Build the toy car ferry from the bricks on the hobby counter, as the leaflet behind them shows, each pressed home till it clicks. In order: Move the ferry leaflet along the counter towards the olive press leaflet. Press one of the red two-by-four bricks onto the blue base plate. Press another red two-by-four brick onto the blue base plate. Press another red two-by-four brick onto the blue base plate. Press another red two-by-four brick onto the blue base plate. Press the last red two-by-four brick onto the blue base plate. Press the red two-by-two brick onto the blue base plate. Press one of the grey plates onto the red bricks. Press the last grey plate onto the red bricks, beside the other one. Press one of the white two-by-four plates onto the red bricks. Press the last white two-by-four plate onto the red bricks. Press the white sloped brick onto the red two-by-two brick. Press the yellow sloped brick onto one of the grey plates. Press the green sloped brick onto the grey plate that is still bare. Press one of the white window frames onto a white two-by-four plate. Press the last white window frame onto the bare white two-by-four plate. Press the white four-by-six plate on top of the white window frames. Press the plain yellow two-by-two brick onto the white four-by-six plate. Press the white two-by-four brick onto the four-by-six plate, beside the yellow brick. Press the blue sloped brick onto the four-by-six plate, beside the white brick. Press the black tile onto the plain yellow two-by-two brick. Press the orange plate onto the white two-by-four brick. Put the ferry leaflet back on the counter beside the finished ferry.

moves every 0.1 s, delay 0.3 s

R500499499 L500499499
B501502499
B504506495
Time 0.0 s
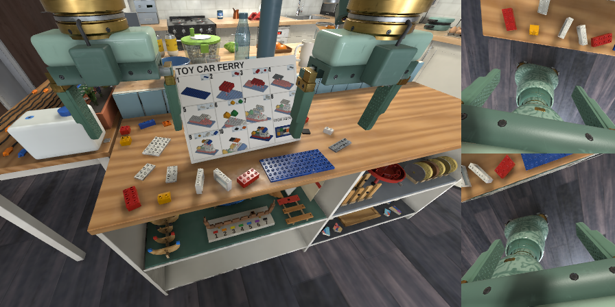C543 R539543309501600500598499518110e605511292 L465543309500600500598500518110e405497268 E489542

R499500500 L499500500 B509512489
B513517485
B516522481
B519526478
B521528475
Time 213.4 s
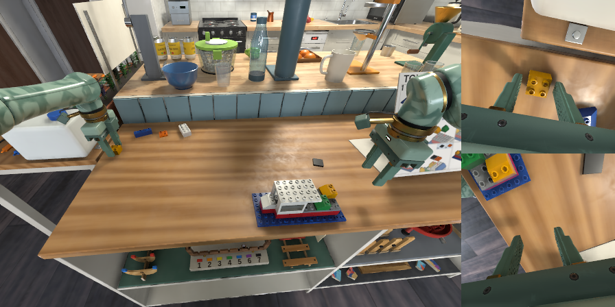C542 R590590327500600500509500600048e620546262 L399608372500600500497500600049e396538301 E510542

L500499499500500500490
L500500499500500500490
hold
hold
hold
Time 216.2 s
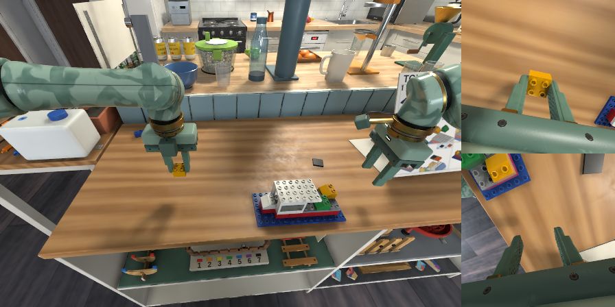C542 R590590327500600500509500600048e620546262 L467590332499600500600501505030e402525303 E510542

B503499500
L500499499 B506498500
B509498500
B512497501
B515496501
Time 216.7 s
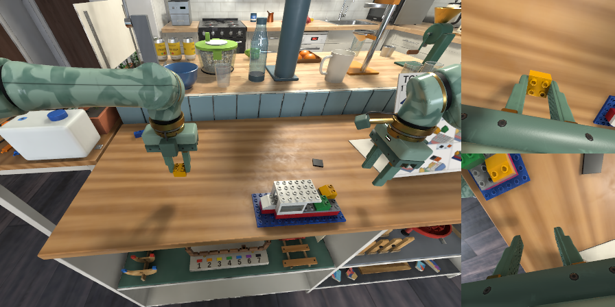C542 R590590327500600500509500600048e620546262 L467590332500600500600500505030e402525303 E510542

B516495500
B518495500
B520495500
B520495500
B520495500
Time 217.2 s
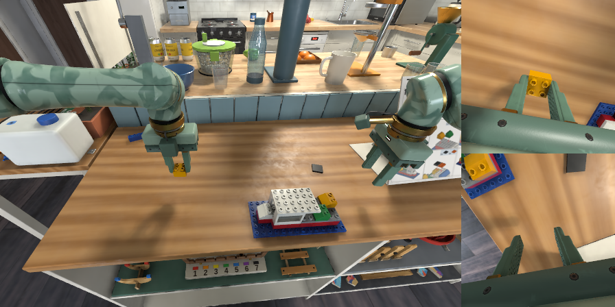C542 R590590327500600500509500600048e620546262 L467590332500600500600500505030e402525303 E510542

B520495501
B518495501
L500500500 B517495500
B515496500
B513497500
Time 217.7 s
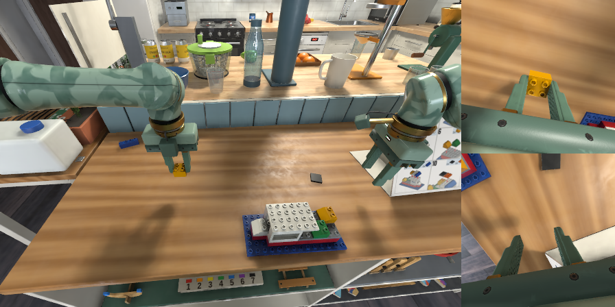C542 R590590327500600500509500600048e620546262 L467590332500600500600500505030e402525302 E510542

B510497500
B506498500
B503499500
hold
hold
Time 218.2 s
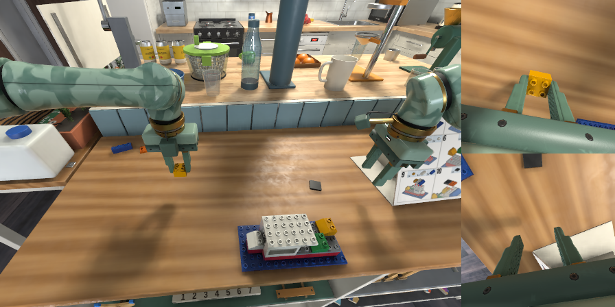C542 R590590327500600499509501600048e620546262 L467590332500600500600500505030e402525302 E510542

hold
L502499498500501500500
L514497491500506500500
L528494483500512500500
L540491477500520500500
L547491473500527500500
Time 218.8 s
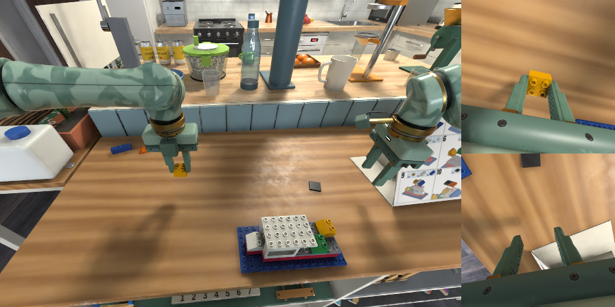C542 R590590327500600500509500600048e620546262 L468590332500600500600500503030e404525303 E510542

L549491471500532500500
L548491471500535499500
L546490472500536499500
L545491473499536500500
L545491473499535500500
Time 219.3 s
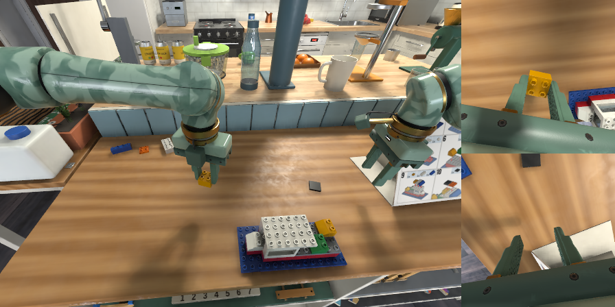C542 R590590327500600500509500600048e620546262 L491586318499600500591501458030e422522310 E510542

L546492473500535499500
L548492472500535499500
L549494472500533499500e550510497
L546497473500527500500e548511494
L540502476501521499500
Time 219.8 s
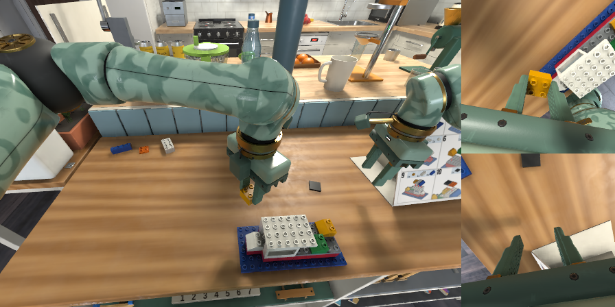C542 R590590327500600500509500600048e620546262 L516581304500600500545500411030e447523311 E510542

L527509483501513499500
L515514491500507499500
L506510496
L502503499
hold
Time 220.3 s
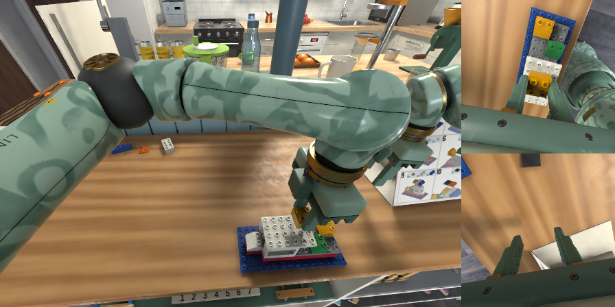C542 R590590327500600500509500600048e620546262 L535583292500600500507500400030e466529309 E510542

hold
L499504500
L498507500
L498506501
L499504502
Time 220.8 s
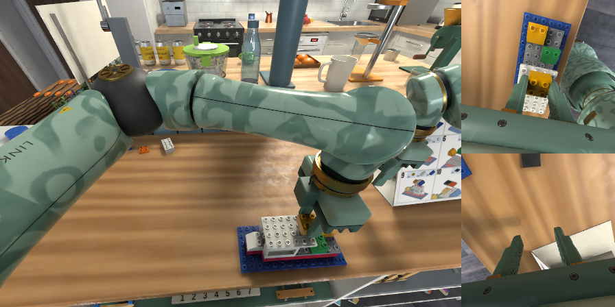C542 R590590327500600500509500600048e620546262 L537585292500600500506500400030e466530308 E510542

L499502500
L499501498
hold
L501501498
hold
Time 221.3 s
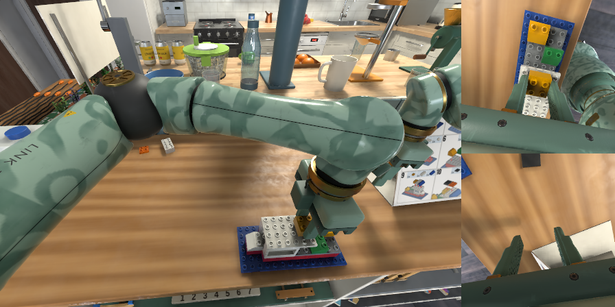C542 R590590327500600500509500600048e620546262 L536587292500600500506500400030e466532309 E510542

L501501499
hold
L500501500
L499501500
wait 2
L499505500
L500508500
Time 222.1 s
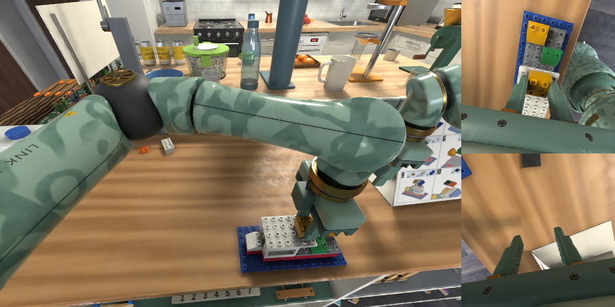C542 R590590327500600500509500600048e620546262 L536587292500600500506500400030e466532309 E510542

L500510500
L499510500
hold
hold
L499506500
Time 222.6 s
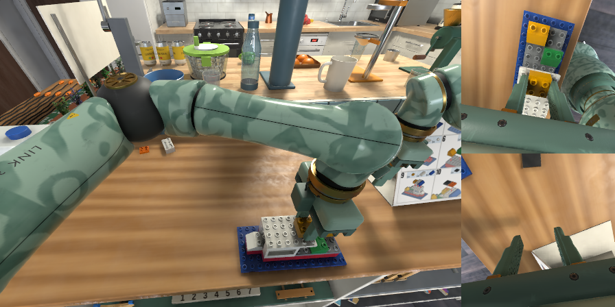C542 R590590327500600500509500600048e620547263 L537588292500600500506500400030e466533309 E510542

L499502500
L499500500
L500498500
hold
L500498499
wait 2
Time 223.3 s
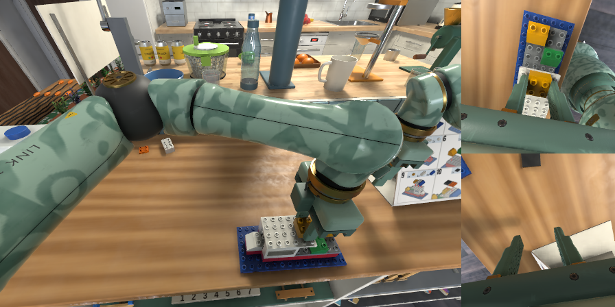C542 R590590327500600500509500600048e620546262 L536588292500600500506500400030e466532309 E510542

hold
L499499500500500500510
L499499500500500500508
hold
L500500499
hold
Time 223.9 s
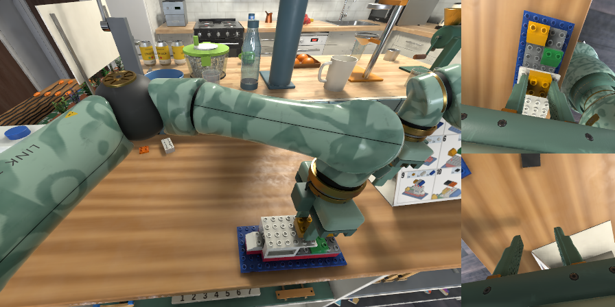C542 R590590327500600500509500600048e620546262 L536588292500600500506500400040e466532309 E510542

hold
hold
L500483500500499500500
L497467502500499500540
L484465514500498500540
L469474527500497500540e466487507
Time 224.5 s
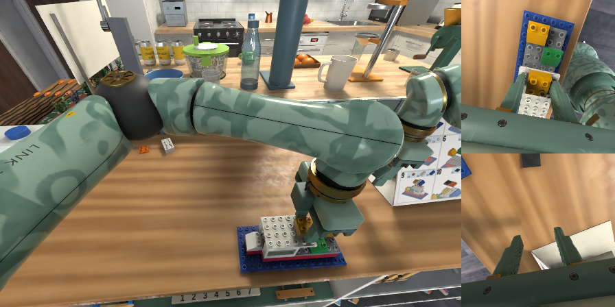C542 R590590327500600500509500600048e620546262 L536585292500600500506500400038e466530308 E510542

L459487537500495500513e457499510
L455498541500495501500
L454505541500494501500
L453507541500494501500
L454508541500494500500
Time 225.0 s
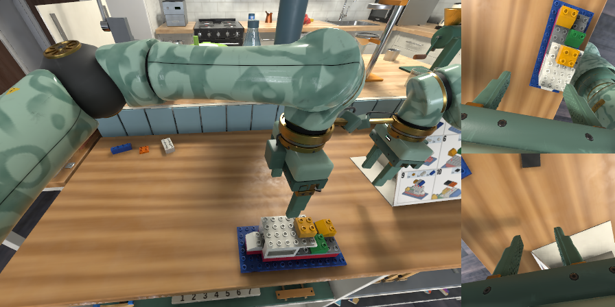C542 R590590327500600500509500600048e620546262 L521574307500600500513500401081e448525312 E510542

L454509541500493500500
L454509541500492501500
L455508541500493501500
L455509541501493501500e471515495
L455509541501493500500
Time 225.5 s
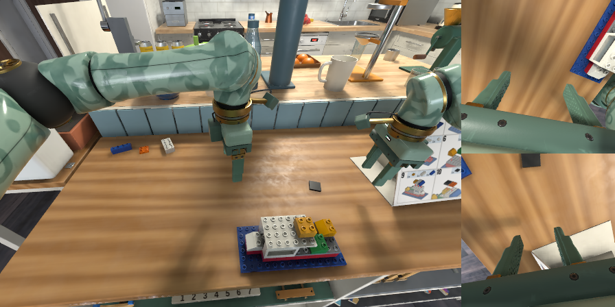C542 R590590327500600500509500600048e620546262 L496579329501600500525499403081e426530312 E510542

L455509540500493500500
L455508540500493501500
L456508540501493501500
L456509541501494500500
L455510541501494500500
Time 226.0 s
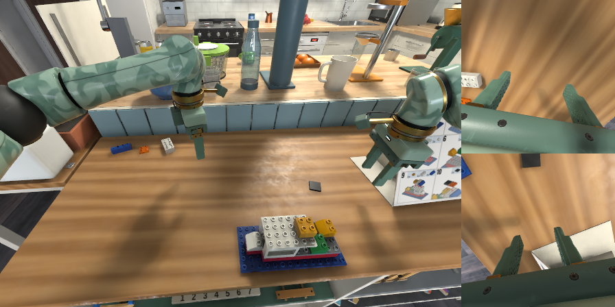C542 R590590327500600500509500600048e620546262 L472584351500600499537499407081e414537310 E510542

L456511540501495501500
L461513536501496501500
L468516530501497500500
L478519521
L488519512502499501500
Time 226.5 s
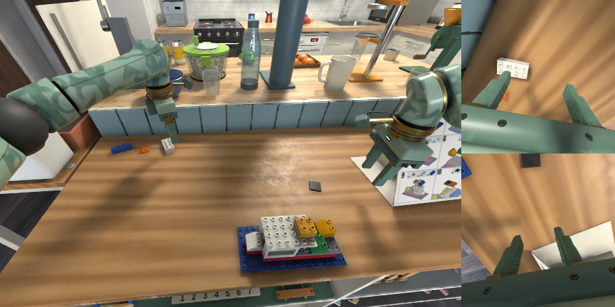C542 R590590327500600500509500600048e620546262 L449590373500600499546499411081e415542310 E510542

L496511505
L500503501
hold
hold
hold
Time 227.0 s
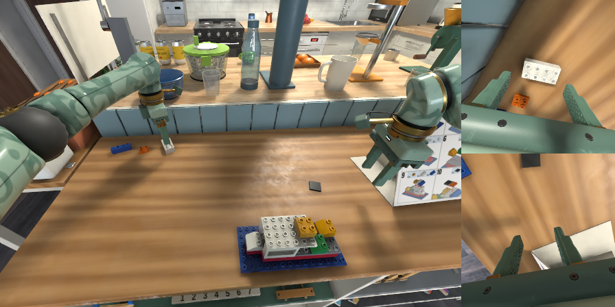C542 R590590327500600500509500600048e620546262 L442597379500600500548500412081e418545311 E510542

hold
hold
L501499499
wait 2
L500499500
hold
L501503499
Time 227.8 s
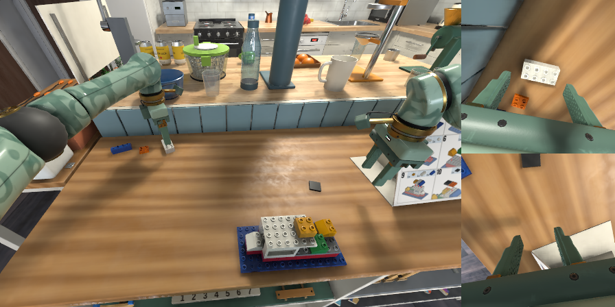C542 R590590327500600500509500600048e620546262 L443597379499600500548501412081e418545311 E510542

L503511498500501499500
L502517498
L501519499
L500516499
L500511499500500500500
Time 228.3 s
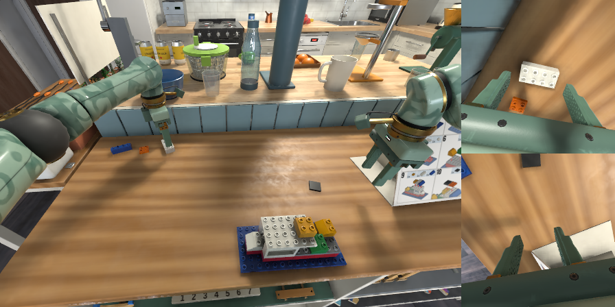C542 R590590327500600500509500600048e620546262 L444601379500600500547500412081e418548311 E510542

L500506499
hold
hold
L500499500500500500460
L500500500500500500460
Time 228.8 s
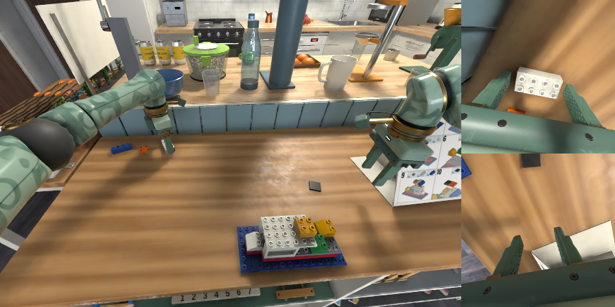C542 R590590327500600500509500600048e620546262 L444607379500600500547500412081e418550311 E510542

L500500499500500500460
L500499499500500500490
L500499499500500500490
L500499500500500500490
hold
hold
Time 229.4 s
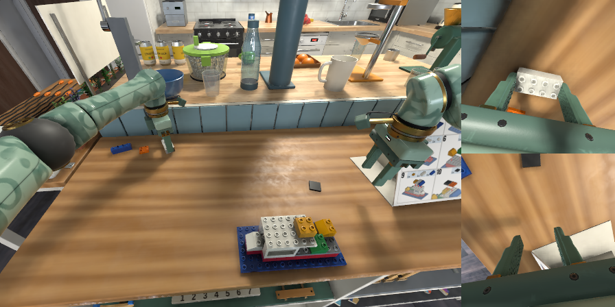C542 R590590327500600500509500600048e620546262 L444607379500600500547500412062e419550311 E510542

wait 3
L502482497
L506466494500501500500
L517461481500503500500
L530466468500504500500
L538474459500506500500
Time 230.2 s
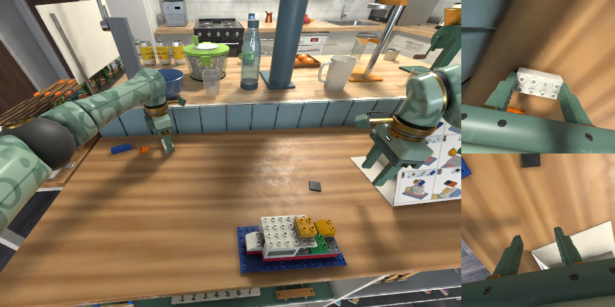C542 R590590327500600500509501600048e620546262 L444602378500600500547500412062e417547310 E510542

L542481455499506500500
L544486454498506500500e500486500
L544488454498507500500
L545488453499508500500
L545489453499508499500
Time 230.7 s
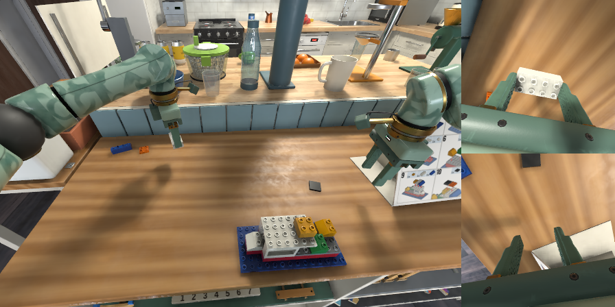C542 R590590327500600500509500600048e620546262 L462588360500600501539501408062e411541309 E510542

L545489453499508500500
L545489453499508500500
L545488453499508500500
L545489453499508500500
L545489453499507499500
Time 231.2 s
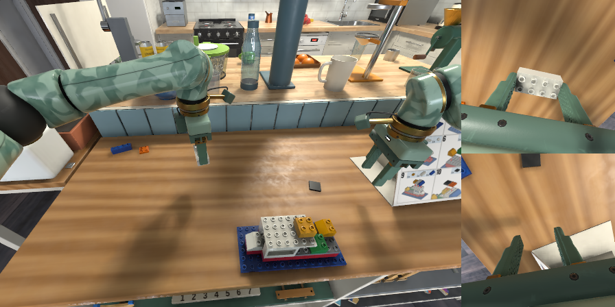C542 R590590327500600499509501600048e620546262 L485582336500600501526501403062e419534311 E510542

L545489454500507499500
L545490454500506499500e544488500
L544492454500506500500e545491498
L541496457499505500500
L536500462499504499500
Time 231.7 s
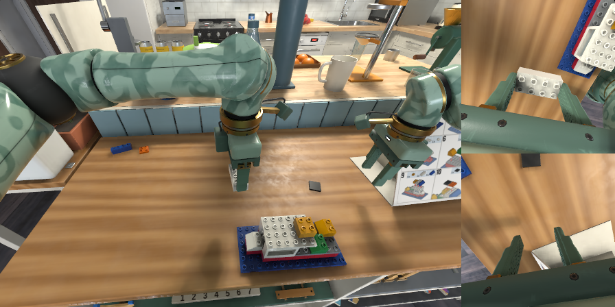C542 R590590327500600500509500600048e620546262 L509576311500600501513501401062e439525312 E510542

L525508473
L515513484500501499500
L507511493
L502504498
hold
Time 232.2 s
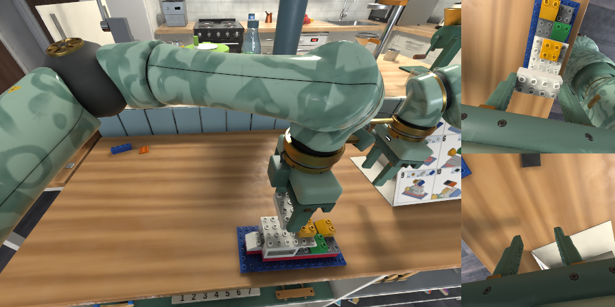C542 R590590327500600500509500600048e620546262 L527577292500600500506500400062e457524310 E510542

hold
hold
hold
L500503499
L500507499
L500512500
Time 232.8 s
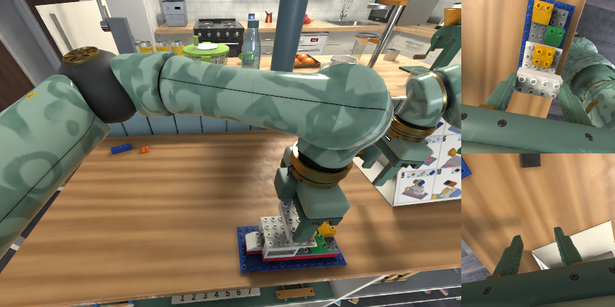C542 R590590327500600500509500600048e620546262 L528579291500600500506500400062e458525310 E510542

L499515500
L500512499
L500507500
L500504499
L499503499
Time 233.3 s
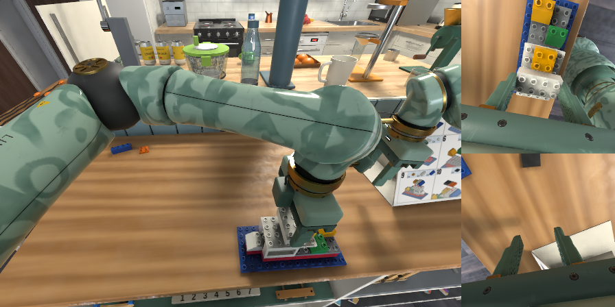C542 R590590327500600500509500600048e620546262 L528585291500600500506500400062e458529311 E510542

L500501499
L501500499
L502500499
L501500500
L500500501
